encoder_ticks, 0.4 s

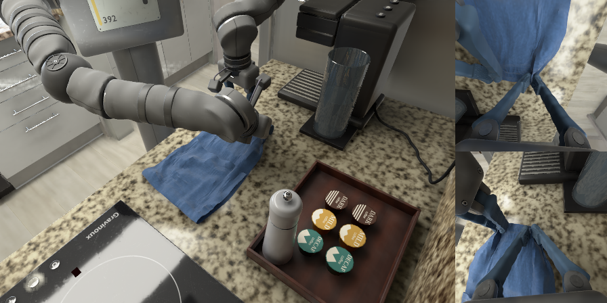R joints 75 -7 -82 47 -90 93 -109, 499 220 19, -45 56 -70, 78 63 0, 2. L joints 113 41 -126 122 118 -80 28, 421 197 15, -2 6 -100, -93 -36 0, 2. Camera 987 -74 521, -65 26 -72, 41 91 -4
2905,1973,1115,2588,1028,3102,803,2,3339,2517,616,3438,3396,1133,2367,2

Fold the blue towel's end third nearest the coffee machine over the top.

2935,1982,1125,2618,1034,3115,831,0,3387,2523,627,3443,3459,1100,2361,0
